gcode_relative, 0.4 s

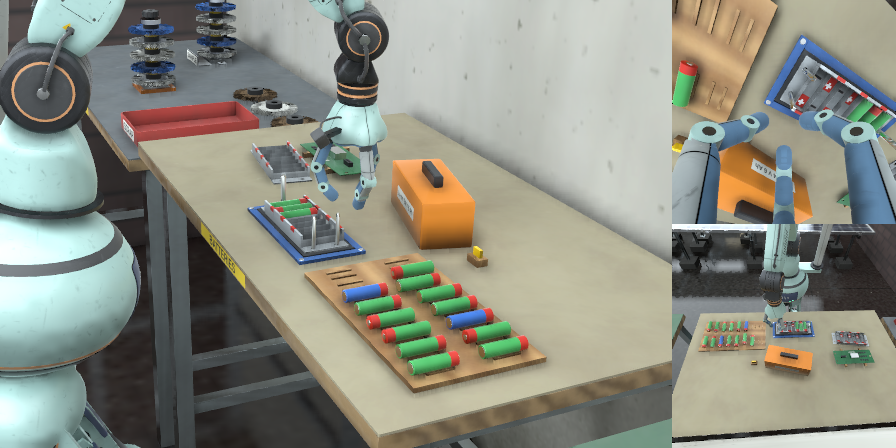R 400 -84 96, 0 6 -100, 0 100 6, 37, tips 0 -26 147, 23 13 146, -23 13 146. Base. Camera -205 -1324 629, 39 83 -39, 91 -42 2

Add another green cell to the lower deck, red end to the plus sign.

G91 G1 X28.3 Y-88.2 Z-1.9 A-5.3 B-0.4 C-0.4 S36.9
